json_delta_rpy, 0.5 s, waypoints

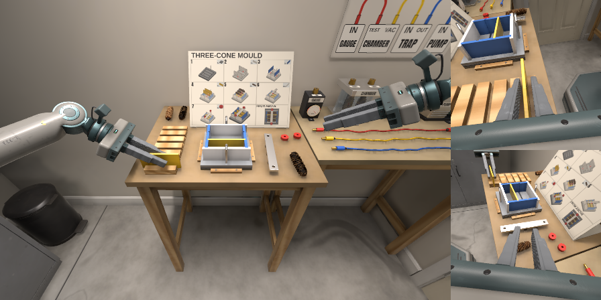R 591 -284 175, 34 74 -57, 91 -42 0, 24. L 581 196 45, 0 -82 -57, -100 0 0, 21. Base. Head 0 40. Camera 140 0 459, 76 0 -65, 0 -100 0

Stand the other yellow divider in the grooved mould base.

{"right": {"position": {"x": 0.8, "y": -0.2, "z": 0.0}, "rotation": {"roll": 0.1, "pitch": -0.1, "yaw": -0.1}}, "left": {"position": {"x": 0.0, "y": 0.0, "z": 10.0}, "rotation": {"roll": 1.0, "pitch": -0.3, "yaw": 0.0}, "grip": 0.00}, "base": {"forward": -0.3, "left": -0.5, "turn_left": 0.0}, "head": {"pan": -0.1, "tilt": 0.1}}
